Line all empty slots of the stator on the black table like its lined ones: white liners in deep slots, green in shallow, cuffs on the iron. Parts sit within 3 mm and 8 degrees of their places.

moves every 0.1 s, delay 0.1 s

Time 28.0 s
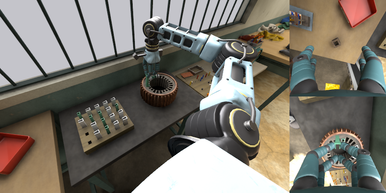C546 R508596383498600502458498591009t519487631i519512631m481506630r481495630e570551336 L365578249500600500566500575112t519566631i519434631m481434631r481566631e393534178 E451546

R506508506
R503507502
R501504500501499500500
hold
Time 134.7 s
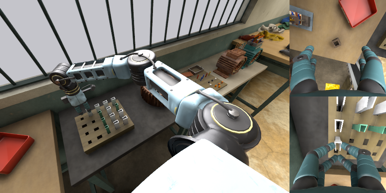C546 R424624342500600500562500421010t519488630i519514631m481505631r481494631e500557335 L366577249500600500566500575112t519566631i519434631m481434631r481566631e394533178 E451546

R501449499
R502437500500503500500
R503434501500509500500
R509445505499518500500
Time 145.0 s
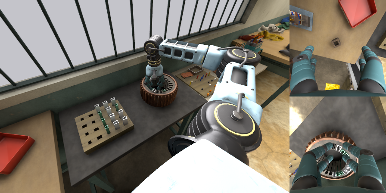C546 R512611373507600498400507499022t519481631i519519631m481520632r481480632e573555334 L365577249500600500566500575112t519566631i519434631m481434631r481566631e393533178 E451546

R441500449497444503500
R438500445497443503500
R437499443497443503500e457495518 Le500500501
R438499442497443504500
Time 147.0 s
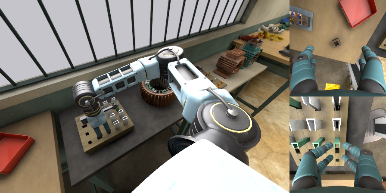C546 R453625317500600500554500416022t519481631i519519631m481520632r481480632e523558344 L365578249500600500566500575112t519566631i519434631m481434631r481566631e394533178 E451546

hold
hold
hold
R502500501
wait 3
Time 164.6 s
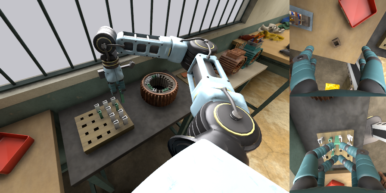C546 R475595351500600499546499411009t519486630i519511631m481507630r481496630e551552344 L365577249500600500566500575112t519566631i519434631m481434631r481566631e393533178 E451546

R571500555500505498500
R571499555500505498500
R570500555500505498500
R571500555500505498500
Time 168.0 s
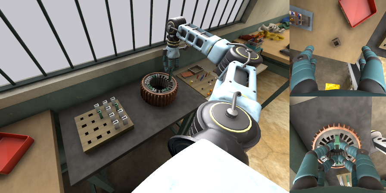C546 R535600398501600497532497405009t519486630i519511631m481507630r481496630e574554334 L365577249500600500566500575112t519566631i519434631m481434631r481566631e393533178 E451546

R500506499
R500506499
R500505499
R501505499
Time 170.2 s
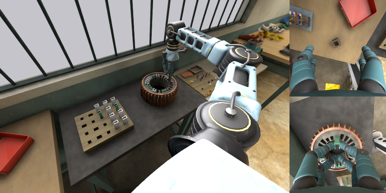C546 R535603398500600497532497405009t519486630i519511631m481507630r481496630e574554333 L365577249500600500566500575112t519566631i519434631m481434631r481566631e393533178 E451546

R500489498
R500492497
hold
hold
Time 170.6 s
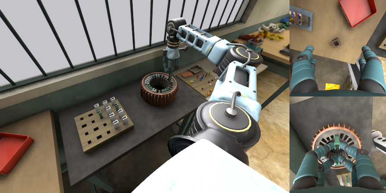C546 R535600398500600497532497405009t519486630i519511631m481507630r481496630e574554333 L365577249500600500566500575112t519566631i519434631m481434631r481566631e393533178 E451546

hold
hold
hold
hold
hold
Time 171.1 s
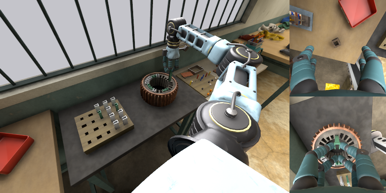C546 R535600398500600497532497405009t519486630i519511631m481507630r481496630e574554333 L365577249500600500566500575112t519566631i519434631m481434631r481566631e393533178 E451546

R500501499
R500502499
R500502499499499499500
R501502499
R501503499
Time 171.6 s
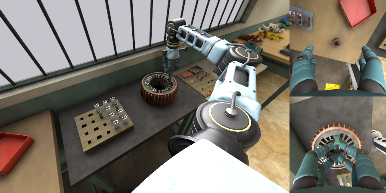C546 R535601398501600497532497405009t519486630i519511631m481507630r481496630e574554334 L365577249500600500566500575112t519566631i519434631m481434631r481566631e393533178 E451546

R500504498500500500500
R500505498
R500505498
hold
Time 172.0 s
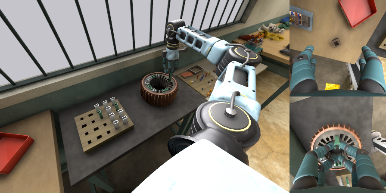C546 R535602398501600497532496405009t519486630i519511631m481507630r481496630e573554334 L365577249500600500566500575112t519566631i519434631m481434631r481566631e393533178 E451546

hold
hold
R501502499
R501504499
hold
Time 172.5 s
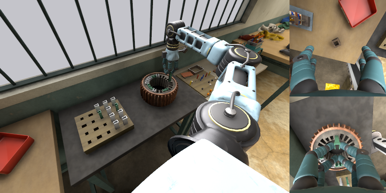C546 R535603398501600497532496405009t519486630i519511631m481507630r481496630e574554334 L365577249500600500566500575112t519566631i519434631m481434631r481566631e393533178 E451546

hold
hold
hold
R500497499
R500493499
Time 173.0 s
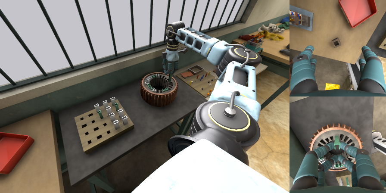C546 R535604398501600497532496405009t519486630i519511631m481507630r481496630e574554334 L365577249500600500566500575112t519566631i519434631m481434631r481566631e393533179 E451546

R500490499
R500488499
R500489498
hold
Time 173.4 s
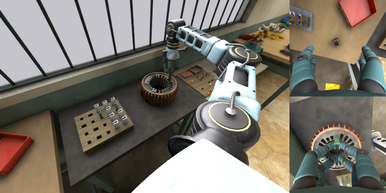C546 R535601397501600496532496405009t519486630i519511631m481507630r481496630e573554333 L365576249500600500566500575112t519566631i519434631m481434631r481566631e393533178 E451546

hold
hold
hold
hold
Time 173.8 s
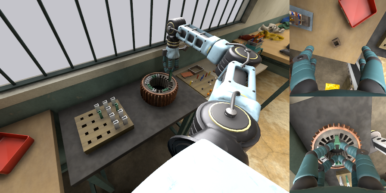C546 R535600398501600496532496405009t519486630i519511631m481507630r481496630e573554334 L365577249500600500566500575112t519566631i519434631m481434631r481566631e393533178 E451546

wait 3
R500500499
R500502499
hold
R500502498
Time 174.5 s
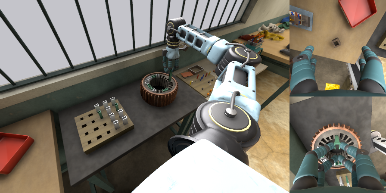C546 R535601398501600496532496405009t519486630i519511631m481507630r481496630e573554334 L365577249500600500566500575112t519566631i519434631m481434631r481566631e393533178 E451546

R500502498
R501504498
R501505499
R500505499
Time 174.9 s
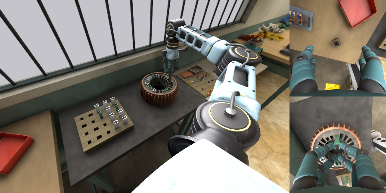C546 R535602398501600496532496405009t519486630i519511631m481507630r481496630e573554334 L365577249500600500566500575112t519566631i519434631m481434631r481566631e393533178 E451546

hold
R500502499
hold
hold
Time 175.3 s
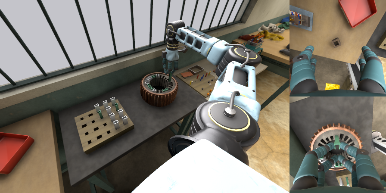C546 R535603398501600497532496405009t519486630i519511631m481507630r481496630e574554334 L365577249500600500566500575112t519566631i519434631m481434631r481566631e393533178 E451546

hold
R501502499
R500503499
R500503499
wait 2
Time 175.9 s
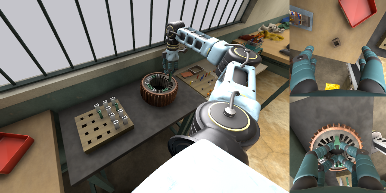C546 R535604398501600497532496405009t519486630i519511631m481507630r481496630e574554334 L365577249500600500566500575112t519566631i519434631m481434631r481566631e393533179 E451546

hold
R501497499
R501494499
R501490499
R500488499
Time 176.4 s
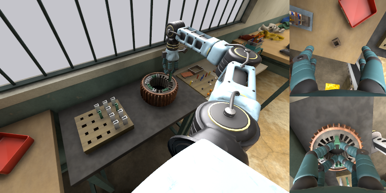C546 R535603398501600496532496405009t519486630i519512631m481507630r481496630e573554334 L365577249500600500566500575112t519566631i519434631m481434631r481566631e393533178 E451546

R500489498
hold
hold
R500499499
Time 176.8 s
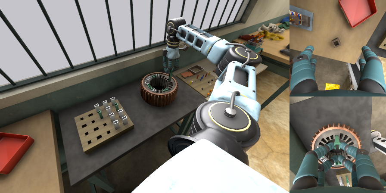C546 R535600398501600497532496405009t519486630i519511631m481507630r481496630e573554334 L365577249500600500566500575112t519566631i519434631m481434631r481566631e393533178 E451546

hold
hold
hold
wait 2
R500501499
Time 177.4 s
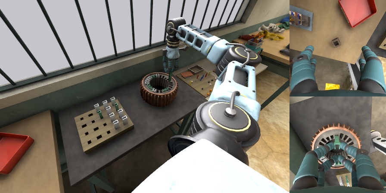C546 R535600398501600496532496405009t519486630i519511631m481507630r481496630e573554334 L365577249500600500566500575112t519566631i519434631m481434631r481566631e393533178 E451546

R500502499
R500502498
R500502498
R501502498
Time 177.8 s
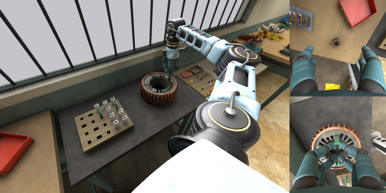C546 R535601398501600496532496405009t519486630i519511631m481507630r481496630e573554334 L365577249500600500566500575112t519566631i519434631m481434631r481566631e393533178 E451546

R501504499
R500505499
R500505499
hold
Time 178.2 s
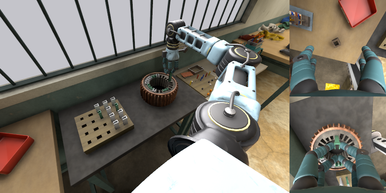C546 R535603398501600496532496405009t519486630i519511631m481507630r481496630e573554334 L365577249500600500566500575112t519566631i519434631m481434631r481566631e393533178 E451546

hold
hold
hold
R500503499
R500508499
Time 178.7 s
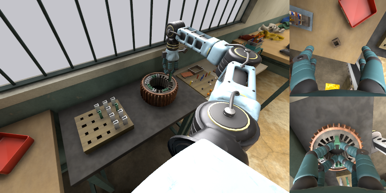C546 R535603398501600496532496405009t519486630i519511631m481507630r481496630e574554334 L365577249500600500566500575112t519566631i519434631m481434631r481566631e393533178 E451546

R500518499
R500526499
R500531498
R501532498
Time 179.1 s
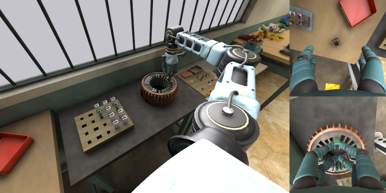C546 R535610398501600496532496405009t519486630i519511631m481507630r481496630e574555334 L365577249500600500566500575112t519566631i519434631m481434631r481566631e393533178 E451546

R501526498500501500500
R501518499
R500510499
R500504499500500500500
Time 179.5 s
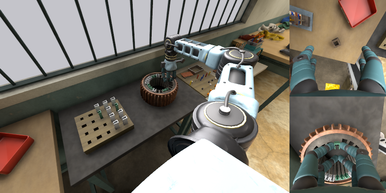C546 R535619398501600496532496405009t519486630i519511631m481507630r481496630e573556334 L365577249500600500566500575112t519566631i519434631m481434631r481566631e393533178 E451546

R500500498
hold
hold
Rt500506498i500488495m500490495r500509495
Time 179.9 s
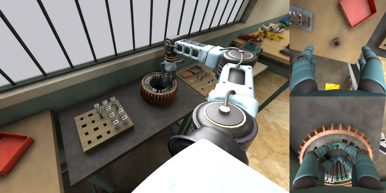C546 R535619398501600496532496405009t519486630i519511631m481507630r481496630e573556334 L365577249500600500566500575112t519566631i519434631m481434631r481566631e393533178 E451546

Rt500502500i500496499m500497499r500503499
Rt500499500i500501500m500501500r500499500
Rt500497500i500503500m500503500r500497500
Rt500495500i500505500m500505500r500495500
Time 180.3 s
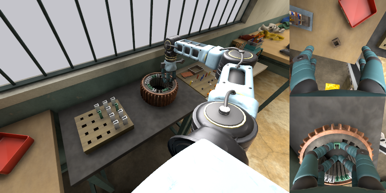C546 R535619398501600496532496405012t519485631i519513632m481508631r481494631e573556334 L365577249500600500566500575112t519566631i519434631m481434631r481566631e393533178 E451546

Rt500493500i500508499m500510500r500488500
Rt500496500i500506499m500510500
Rt500501500r500491500
R500498499t500502500i500501500
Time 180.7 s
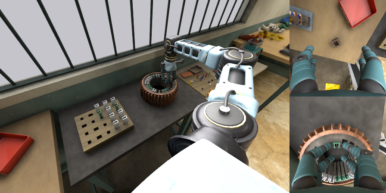C546 R535619398501600496532496405025t519479631i519519631m481517631r481484631e573556334 L365577249500600500566500575112t519566631i519434631m481434631r481566631e393533178 E451546

R500491500
R500483501501500500500
R500483505505500502500
R500487509508500503500
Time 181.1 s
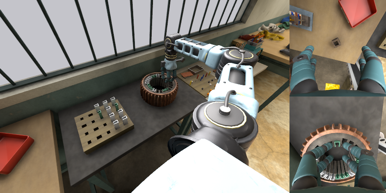C546 R535616398501600496532496405023t519480631i519520631m481519631r481481631e573556334 L365577249500600500566500575112t519566631i519434631m481434631r481566631e393533178 E451546

R500495511510501503500
R500499511509501503500
R500506507507500502500
R500510503
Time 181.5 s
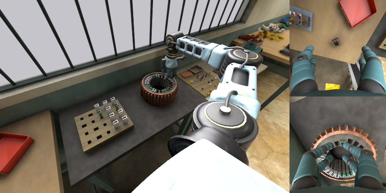C546 R535615402498600506531507405023t519480631i519520631m481520631r481480631e575555333 L365577249500600500566500575112t519566631i519434631m481434631r481566631e393533178 E451546

R501509500
hold
hold
hold
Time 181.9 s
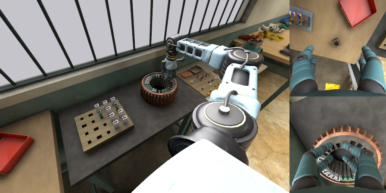C546 R535617403497600509531509406022t519480631i519519631m481520631r481480631e576555332 L365577249500600500566500575112t519566631i519434631m481434631r481566631e393533178 E451546

R500501499
hold
R500495499
R500485499
R497478497
R493477493
R485483488499499500500
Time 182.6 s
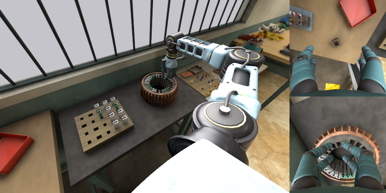C546 R535614403497600509531509406023t519480631i519519631m481520631r481480631e576555332 L365577249500600500566500575112t519566631i519434631m481434631r481566631e393533178 E451546

R475490482499498499500
R464496475498496499500
R454498468498496499500
R444499460498495499500
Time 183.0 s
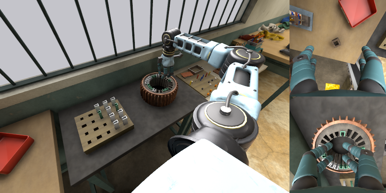C546 R526610397498600508534508406023t519480631i519520631m481520631r481480631e575555333 L365577249500600500566500575112t519566631i519434631m481434631r481566631e393533178 E451546

R436499455498495500500
R431499452498495500500
R428499450498495500500e468504518
R427499449498495500500e461503520
